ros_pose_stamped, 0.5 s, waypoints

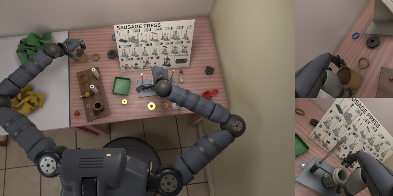R 522 -122 874, 4 -2 -100, 96 26 3, 55, tips 15 11 124, 24 81 126, 6 82 126, -10 42 58, -22 41 53. L 631 323 835, 0 0 -100, -97 25 0, 61, tips 15 -8 125, 24 -85 126, 6 -83 125, -10 -40 66, -22 -39 59. Base. Camera 150 -136 1869, 26 4 -96, 15 -99 0
right_pose: {position: {x: 0.5224, y: -0.1216, z: 0.8739}, orientation: {x: 0.607, y: 0.795, z: 0.002, w: 0.022}}
right_gripper: {position: 0.0553}
right_thumb: {thumb_x: 0.0147, thumb_y: 0.0111, thumb_z: 0.1244}
right_index: {index_x: 0.0242, index_y: 0.0813, index_z: 0.1257}
right_middle: {middle_x: 0.0061, middle_y: 0.0816, middle_z: 0.1259}
right_ring: {ring_x: -0.0101, ring_y: 0.0416, ring_z: 0.0583}
right_little: {little_x: -0.0220, little_y: 0.0413, little_z: 0.0532}
left_pose: {position: {x: 0.6307, y: 0.3232, z: 0.8353}, orientation: {x: -0.612, y: 0.791, z: 0.000, w: 0.001}}
left_gripper: {position: 0.0611}
left_thumb: {thumb_x: 0.0153, thumb_y: -0.0077, thumb_z: 0.1245}
left_index: {index_x: 0.0237, index_y: -0.0849, index_z: 0.1256}
left_middle: {middle_x: 0.0065, middle_y: -0.0829, middle_z: 0.1251}
left_ring: {ring_x: -0.0101, ring_y: -0.0402, ring_z: 0.0660}
left_little: {little_x: -0.0217, little_y: -0.0390, little_z: 0.0593}
base: {forward: 0.0000, left: 0.0000, turn_left: 0.000}

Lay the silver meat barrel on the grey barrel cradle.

right_pose: {position: {x: 0.4761, y: -0.1490, z: 0.9139}, orientation: {x: 0.607, y: 0.795, z: 0.002, w: 0.023}}
right_gripper: {position: 0.0575}
right_thumb: {thumb_x: 0.0148, thumb_y: 0.0110, thumb_z: 0.1243}
right_index: {index_x: 0.0242, index_y: 0.0829, index_z: 0.1257}
right_middle: {middle_x: 0.0060, middle_y: 0.0830, middle_z: 0.1258}
right_ring: {ring_x: -0.0100, ring_y: 0.0404, ring_z: 0.0662}
right_little: {little_x: -0.0208, little_y: 0.0384, little_z: 0.0583}
left_pose: {position: {x: 0.6307, y: 0.3232, z: 0.8353}, orientation: {x: -0.614, y: 0.789, z: -0.001, w: 0.001}}
left_gripper: {position: 0.0466}
left_thumb: {thumb_x: 0.0150, thumb_y: -0.0153, thumb_z: 0.1245}
left_index: {index_x: 0.0236, index_y: -0.0760, index_z: 0.1256}
left_middle: {middle_x: 0.0065, middle_y: -0.0773, middle_z: 0.1251}
left_ring: {ring_x: -0.0101, ring_y: -0.0402, ring_z: 0.0657}
left_little: {little_x: -0.0213, little_y: -0.0395, little_z: 0.0590}
